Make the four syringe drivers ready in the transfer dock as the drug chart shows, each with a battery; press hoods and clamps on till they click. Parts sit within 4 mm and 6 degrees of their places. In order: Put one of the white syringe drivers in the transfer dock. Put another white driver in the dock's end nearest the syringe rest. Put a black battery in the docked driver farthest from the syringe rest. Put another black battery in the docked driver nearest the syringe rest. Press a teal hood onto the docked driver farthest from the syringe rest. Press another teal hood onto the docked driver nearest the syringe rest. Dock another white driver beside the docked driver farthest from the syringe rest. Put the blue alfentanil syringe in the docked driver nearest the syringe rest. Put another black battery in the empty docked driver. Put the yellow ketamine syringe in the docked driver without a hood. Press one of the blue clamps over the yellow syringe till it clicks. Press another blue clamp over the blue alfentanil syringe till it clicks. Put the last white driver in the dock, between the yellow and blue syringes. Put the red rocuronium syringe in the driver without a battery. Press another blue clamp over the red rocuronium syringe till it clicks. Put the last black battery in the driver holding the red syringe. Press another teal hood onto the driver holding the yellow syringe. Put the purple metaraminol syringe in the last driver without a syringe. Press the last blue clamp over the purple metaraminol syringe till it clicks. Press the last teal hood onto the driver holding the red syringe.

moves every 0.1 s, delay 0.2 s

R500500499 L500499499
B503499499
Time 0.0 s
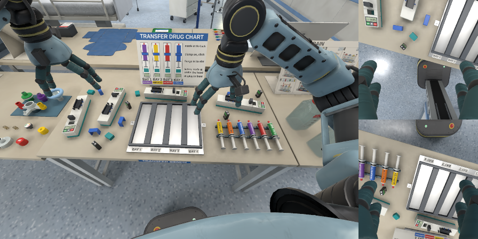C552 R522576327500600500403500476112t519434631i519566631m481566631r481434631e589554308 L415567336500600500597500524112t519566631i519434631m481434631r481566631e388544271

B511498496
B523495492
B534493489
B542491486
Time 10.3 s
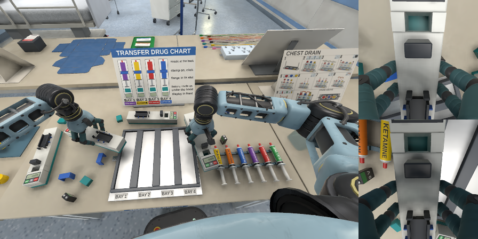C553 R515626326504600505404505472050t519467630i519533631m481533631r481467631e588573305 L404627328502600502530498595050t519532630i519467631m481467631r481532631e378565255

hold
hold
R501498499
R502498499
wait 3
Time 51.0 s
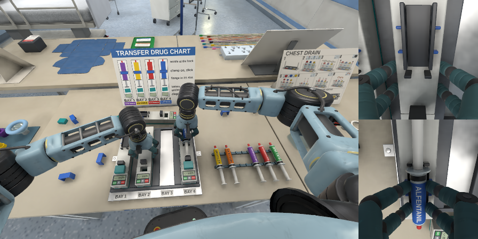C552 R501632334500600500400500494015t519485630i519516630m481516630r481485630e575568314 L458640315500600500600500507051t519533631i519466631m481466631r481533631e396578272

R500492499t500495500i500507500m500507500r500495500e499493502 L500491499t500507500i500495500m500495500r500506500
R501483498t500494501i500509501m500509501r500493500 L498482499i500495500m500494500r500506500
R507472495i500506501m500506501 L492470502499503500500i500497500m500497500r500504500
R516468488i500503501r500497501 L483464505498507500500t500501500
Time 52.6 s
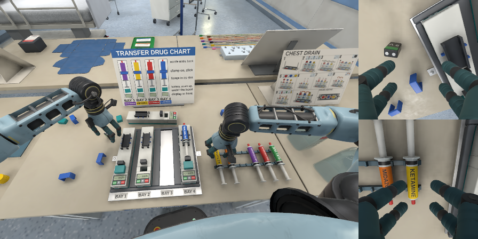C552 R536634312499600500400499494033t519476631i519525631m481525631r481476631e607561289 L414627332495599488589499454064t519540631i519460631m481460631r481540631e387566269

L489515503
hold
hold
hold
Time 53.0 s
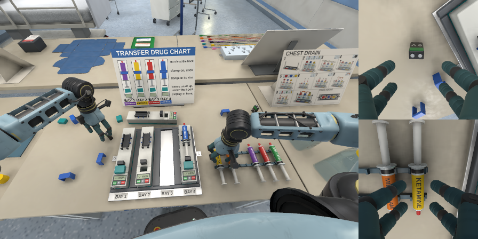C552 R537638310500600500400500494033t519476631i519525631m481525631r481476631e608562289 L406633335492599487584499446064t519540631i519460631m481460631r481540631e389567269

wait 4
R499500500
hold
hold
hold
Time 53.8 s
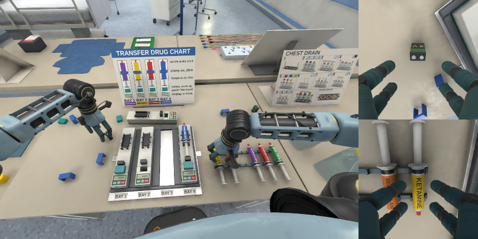C552 R537638311500600500400500494033t519476631i519525631m481525631r481476631e607562289 L406633335492599487584500446064t519540631i519460631m481460631r481540631e389567269

R500499499
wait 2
R501508499500499500500 L499507500500501500500t500488500i500512500m500512500r500488500
R501517498 L499514500
R501523498 L499520500t500488500i500512500m500512500r500488500
R500523498 L500520500t500496500i500506499m500506499r500494499
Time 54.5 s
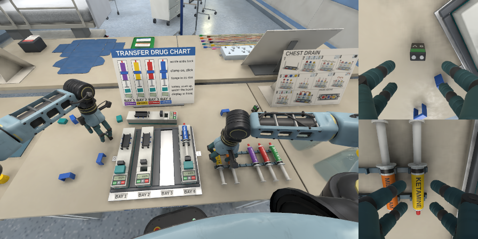C552 R537640311500600500400500493033t519476631i519525631m481525631r481476631e607563289 L406634335492599487584500446050t519532631i519467632m481466631r481533631e389568270

R500516499 L500515499t500487497i500520495m500520495r500480495
R500509498 Lt500496499i500508498m500508498r500493499
R500503499500500500500 L500503499t500488497i500518495m500518495r500483496
Lt500505502i500492502m500492502r500508502
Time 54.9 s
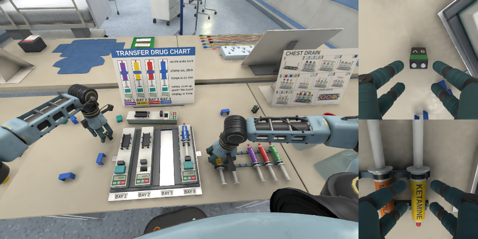C552 R537645310500600499400500493033t519476631i519525631m481525631r481476631e606565290 L405639335492599487584500445028t519523630i519479630m481478630r481521629e390570270

R500500499 Lt500506502i500490502
Lt500508502i500488503
Rt500506500i500494500m500495500r500507500 Lt500497500i500501501m500502501r500498501
R500500499t500511500i500488500m500489500r500511500 L500500499t500495500m500504501r500497501
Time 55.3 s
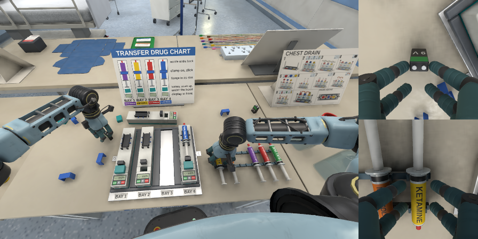C552 R537646310500600499400500493033t519476631i519525631m481525631r481476631e606565290 L406640336492599487584500445034t519525631i519476631m481477630r481523630e390570270

Rt500508500i500491500m500491500r500505500
Rt500508498i500488496m500488497r500512496 L500500499500501500500t500495500i500506500m500504500r500496500
Rt500516492i500476488m500477489r500525487 Lt500497499i500505499m500504499r500496499
Rt500524487i500464478m500466480r500537478 Lt500488496i500517494m500517494r500483494
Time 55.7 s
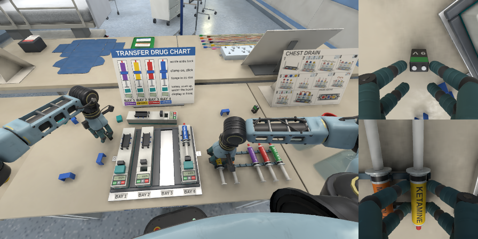C552 R537646310500600499400500493019t518483632i519518632m481518631r481482632e606565290 L405640336492599487584500445028t519522631i519478631m481479631r481521631e390570270

Rt500518491i500472485m500474486r500529485 Lt500483493i500526488m500526488r500474488
Ri500472485m500473486 Li500525489r500477490
Ri500471484 L500497499i500524490m500513494r500487494
Rm500472485 L500490499500499500500t500487496i500521492m500508497r500492497
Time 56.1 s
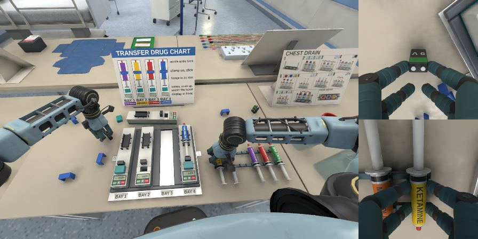C552 R537646310500600499400500493015t518485630i519516631m481516630r481485630e606565290 L406640336492599487583500445020t519518630i519482630m481495626r481506626e390570270

L501480498t500488497i500519493m500506498r500494498
L502467497501497500500t500489497i500518493m500505498r500495498
L505456494502496500500t500491497i500516494m500503499r500497499
L511450489503492500500t500493498i500512496m500500501r500500501
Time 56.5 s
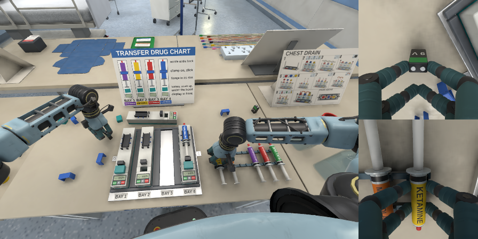C552 R537646310500600499400500493015t518485630i519516631m481516630r481485630e606565290 L406636335492599487584500445021t519518631i519481631m481494627r481506627e389568270

L517449484504490500500t500495498i500510497m500497501r500503501
L526454477504487500500t500496499i500508498m500496501r500504501
L534460471504486501500t500497499i500506498m500495501r500505501
L542470464504485501500i500505499r500505502
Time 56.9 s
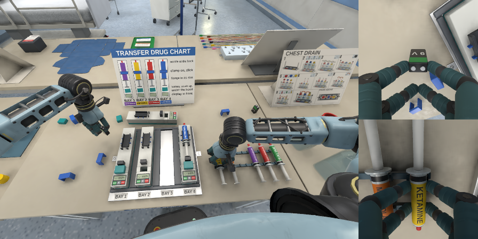C552 R537646310500600499400500493015t518485630i519516631m481516630r481485630e606565290 L409623333492599490588502452022t519519631i519481631m481492628r481508628e385563266

L549479459505484501500t500495499i500508498m500499501r500501501
L553488455505483501500t500493498i500511496m500503499r500497499
L555494452505483501500i500512496m500505498r500495498
L556497452505483501500m500504498
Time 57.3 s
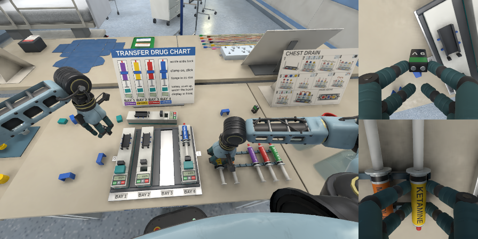C552 R537646310500600499400500493015t518485630i519516631m481516630r481485630e606565290 L422614323492600495594506466022t519519631i519481631m481489629r481512629e382562263

L557499451504483501500t500494498i500510497m500501500r500499500
L558500452504483501500t500495499i500509498m500498501r500502501
L557500452504483501500i500508498m500497501e518504520
L554504454504484502500t500496499i500507498m500497501r500503501e523500525
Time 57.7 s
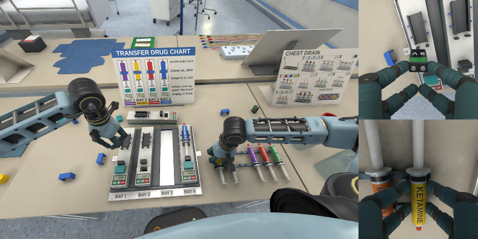C552 R537646310500600499400500493015t518485630i519516631m481516630r481485630e606565290 L441613307491600499599509486022t519519631i519481631m481492628r481509628e383564264

L550510457504485502500t500496499i500506498m500497501r500503501e524503525
L541521465503488502500t500497499i500505498m500497501r500504501e523510521
L531530473502491501500m500497501e520517514
L519533483e514517507
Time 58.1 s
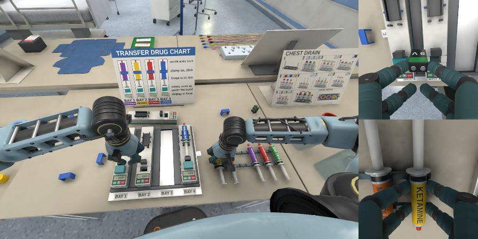C552 R537646310500600499400500493015t518485630i519516631m481516630r481485630e606565290 L455614296488599502599512501022t519519631i519481631m481489629r481511629e390565272

L509529491501497500500t500496499i500507498m500501500r500499500
L503520495t500494498i500510497m500504499r500496499
Lt500493498i500511496m500505498r500495498
L500504498
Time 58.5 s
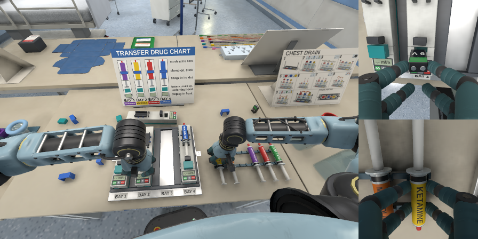C552 R537646310500600499400500493015t518485630i519516631m481516630r481485630e606565290 L461623291487599503599513507022t519519631i519481631m481488629r481513629e394570273

Li500510497m500502499r500498499
L500500499t500494498m500500501
Li500509498m500499501r500501501
Lt500495499i500508498
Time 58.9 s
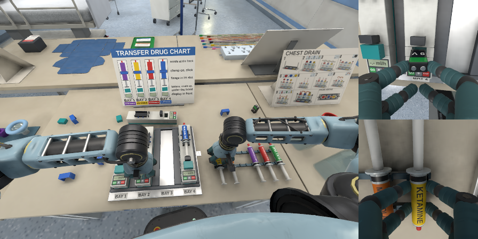C552 R537646310500600499400500493015t518485630i519516631m481516630r481485630e606565290 L461625291487599503599513508022t519519631i519481631m481492628r481509628e394570273

L499501499501500499500m500498501r500502501
L498502500502499498500t500496499i500507498r500502501
L498504500i500506498m500497501r500503501
L499504499t500497499i500505499m500496501r500503501
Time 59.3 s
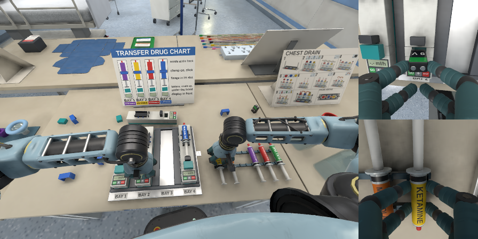C552 R537646310500600499400500493015t518485630i519516631m481516630r481485630e606565290 L461625291488599503599512508022t519519631i519481631m481491629r481510629e393570273

L501504498501500500500t500498500i500504499r500504501
L503502496m500497501
L503502496t500497499m500499500r500501500
L502502497i500505499
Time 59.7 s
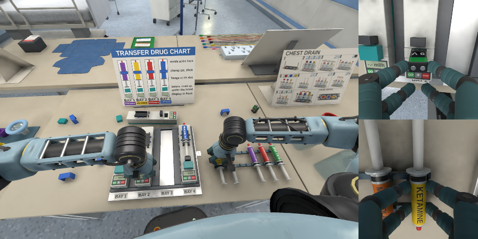C552 R537646310500600499400500493015t518485630i519516631m481516630r481485630e606565290 L461627291489599504599511509023t519519631i519480631m481487630r481513630e393571272

L499503500499500499500
L497503502498500497500
L497503502497500497500t500496499i500508498m500502500r500498500
L498502501498500498500i500509497m500503499r500497499
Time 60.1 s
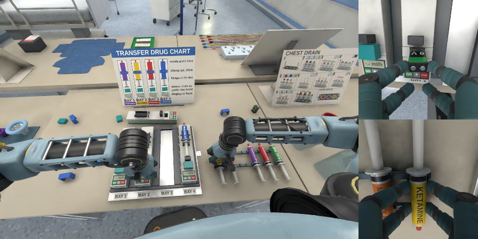C552 R537646311500600499400500493015t518485630i519516631m481516630r481485630e606565290 L462628290489599504599511508023t519519631i519480632m481487630r481514630e393571272

Lt500495499
Rt500517493m500471484 Lt500496499i500508498
Li500506498m500499500r500501500
Lt500497499m500498501r500502501
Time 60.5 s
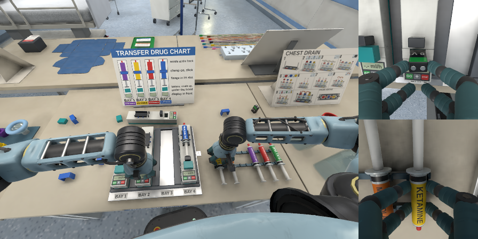C552 R537646310500600499400500493015t518485630i519516631m481516630r481485630e606565290 L461628291491600502599509508022t519519631i519481631m481489629r481512629e392572271

Li500504499m500497501r500503501
L498502500497500497500
L497505502493500495500
L496508504490500493500i500506498m500501500r500499500
L496510505489500492500t500496499i500507498
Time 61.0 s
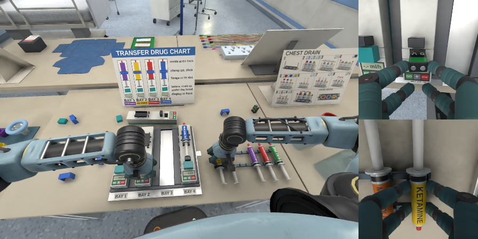C552 R537646311500600499400500493015t518485630i519516631m481516630r481485630e606565290 L461629291493600500599507508023t519519631i519480631m481487630r481514630e391572271

L496511504491500493500i500508498m500502500r500498500
L497512503493500494500
L498510501496500496500i500507498
L499508500t500497499i500505498m500499500r500501500
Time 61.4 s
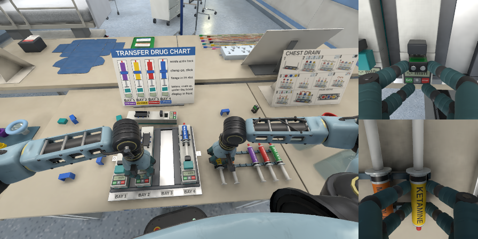C552 R537646310500600499400500493015t518485630i519516631m481516630r481485630e606565290 L460632292500599489600501507022t519519631i519481631m481488630r481513630e390573268

L499505499499500499500m500498500r500502500
Lt500498500i500504499m500497501r500503501
L500501499
Lt500495499i500507499m500501500r500498500
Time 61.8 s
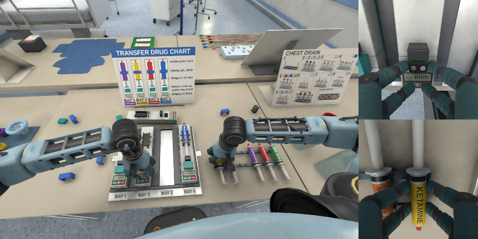C552 R537646311500600499400500493015t518485630i519516631m481516630r481485630e606565290 L460634293502599487600499507023t519519631i519481631m481487630r481514630e390574268

Li500507498m500503499r500497499
Lt500496498i500506498m500502499r500498499
R500498499 Lt500498499i500504499m500500499r500501500
R500491499 Lt500499500i500501500m500499501
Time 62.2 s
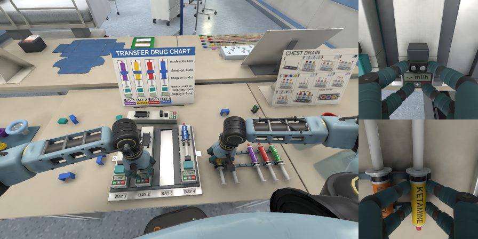C552 R537646311500600499400500493015t518485630i519516631m481516630r481485630e606565290 L460634293502599487600499507022t519519631i519480631m481488630r481512630e390574268

R499482499 Lt500501501i500499501m500497501r500502501
R496468500 Lt500503500i500497500m500495501r500504500
R491458502e500487504 L499499499t500505500i500494500m500494500r500506500
R482453504i500469482m500469482r500530484e493488513 L499492499t500518499i500482499m500481500r500519500
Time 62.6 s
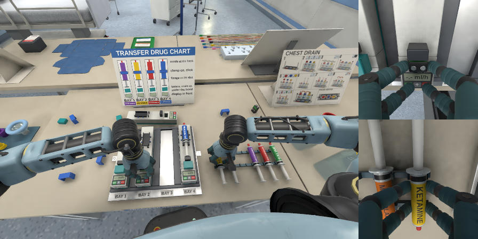C552 R537642311500600499400500493015t518485630i519516631m481516630r481485630e606564290 L460634293502599487600499507024t519520632i519480631m481486630r481514630e390574268

R471454507t500520490i500465478m500466478r500533480 L497482499t500519499i500479499m500482500r500518501
R457462510t500523489i500462475m500463475r500537477 L491471499t500511500i500487500
R446472513t500524488i500461473m500462473r500538475 L480465498499499500500t500501500i500497500
R437482515t500522489i500464476m500465476r500536478 L464471497497499500500i500503500m500497500
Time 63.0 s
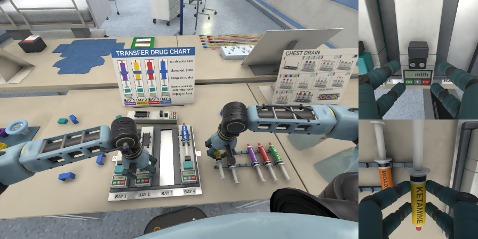C552 R530628312500600499400500493015t518485630i519516630m481516630r481485630e603561295 L459630293502599487600499507059t519538631i519462631m481469631r481531631e389573268

R432488516t500516494i500471484m500472484r499528486 L448482496496498500500i500503500r500502500
R429492516t500518492i500469482m500470482r499530484 L437495495495497500500
R428494516t500521491i500466479m500467479r500534480e433506535 L430502495495497500500
R428494516501500501500t501524488i500463475m500464475r500537476e431503529 L428506494495497500500
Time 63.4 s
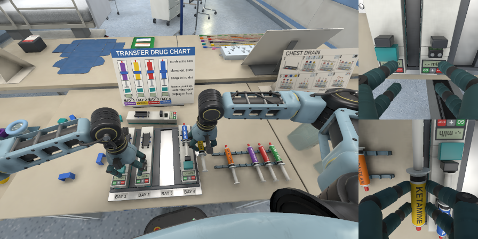C552 R510624317501600499400501493015t518484630i519516630m481515630r481484631e586564309 L447623292503599484600499509054t519535631i519465631m481466631r481534631e381568259

R429495516i500462474m500462474r500539475e431501523 L428506495495497500500
R430495517t500525488e431500517 L428507495495497500500
R430495517 L428507495495496500500
R430495517 L428507495495496500500
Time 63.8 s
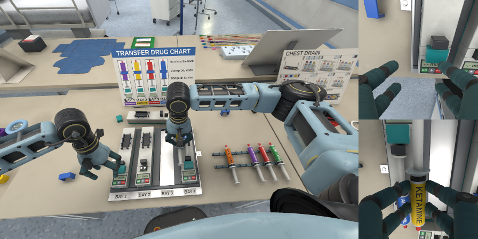C552 R489622323501600499400501493015t519485630i519515630m481515630r481484631e565565317 L425625290504598479599498513054t519535631i519465631m481466631r481534631e373564245

R431496517 L428507494495497500500
R437501515 L428507495495497500500
R446508513 L430507494495497500500
R463516509 L436510495496497501500
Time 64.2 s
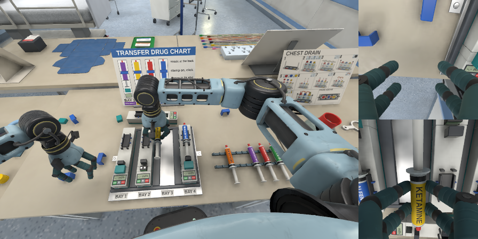C552 R466621328501600498400501493015t518485630i519515630m481515630r481484631e543564318 L400628289506596473599498517054t519535631i519465631m481466631r481534631e370561234

R479520506 L445514496497498501500
R492516503 L461518497
R499510501 L477520498
R501504500t500522489i500464476m500465477r500536477 L490516498
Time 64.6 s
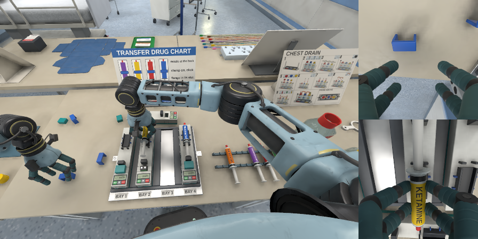C552 R458626330501600499400501493015t518485630i519515630m481515630r481484631e533566316 L385632288507595470598498519054t519535631i519465631m481466631r481534631e370560231

R501501499501500501500t500516493i499472484m499472484r499529485 L497509499
hold
hold
hold
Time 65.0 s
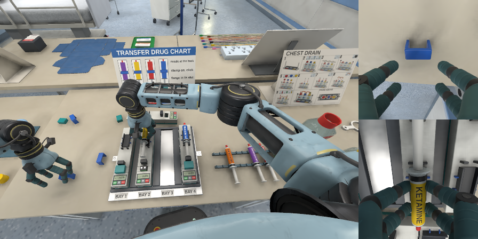C552 R458627330500600500400500493015t518484630i519515630m481515630r481484631e533567316 L382636287507595470598499519054t519535631i519465631m481466631r481534631e370561231

hold
hold
R502499500
R503499500 L502499500
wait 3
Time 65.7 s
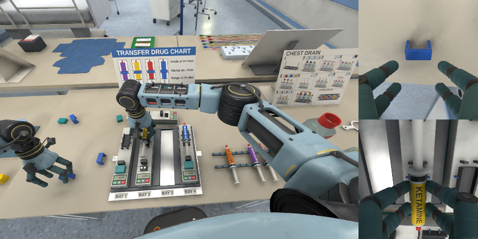C552 R458627331500600500400500493015t518484630i519515630m481515630r481484631e534567316 L382636288507595470598499519054t519535631i519465631m481466631r481534631e370561231

hold
R501500500 L501506499
R501502500499500499500 L500514500500499501500
R500506500 L500519500
R501510499 L500520500
